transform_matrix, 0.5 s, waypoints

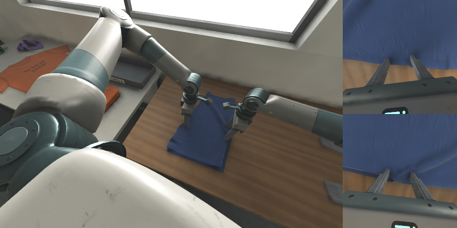R 548 -44 825, -1 5 -100, 98 18 -1, 66. L 509 168 825, 1 -6 -100, -98 -18 0, 66. Base. Head 32 54. Camera 118 40 1434, 50 31 -81, 53 -85 0
right matrix: -0.176 0.984 -0.014 0.548 0.983 0.176 0.052 -0.044 0.054 -0.005 -0.999 0.825; gripper: 0.066
left matrix: 0.183 -0.983 0.013 0.509 -0.981 -0.184 -0.058 0.168 0.059 -0.002 -0.998 0.825; gripper: 0.066
base: 0.000 0.000 0.000
head: 0.558 0.941

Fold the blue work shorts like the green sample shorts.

right matrix: -0.176 0.984 -0.015 0.548 0.983 0.177 0.052 -0.043 0.054 -0.005 -0.999 0.819
left matrix: 0.183 -0.983 0.013 0.509 -0.981 -0.184 -0.058 0.168 0.060 -0.002 -0.998 0.820
